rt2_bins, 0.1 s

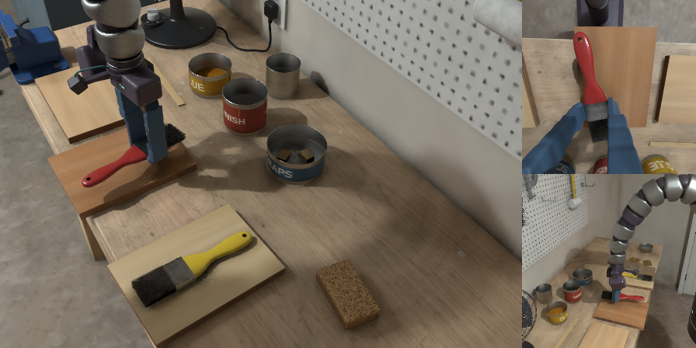R 521 86 66, 0 1 -100, -19 98 1, 50. Camera 277 -734 806, 39 59 -71, 85 -53 2

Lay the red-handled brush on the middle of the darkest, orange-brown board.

0 126 138 125 127 128 119 166
